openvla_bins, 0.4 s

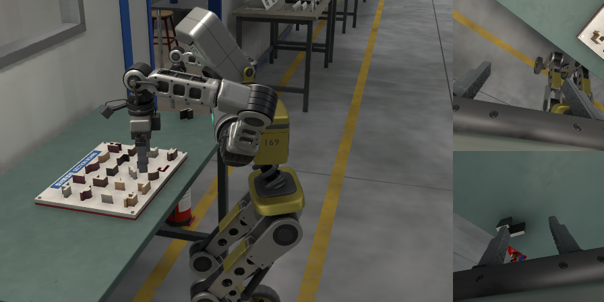R -196 -200 2366, 2 92 39, -82 24 -52, 61. L -206 15 1412, 1 91 42, -7 -42 90, 110. Base. Camera 907, -1 -91 -42

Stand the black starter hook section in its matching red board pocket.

141 125 158 133 115 126 140 128 128 128 128 128 128 255 128 128 128
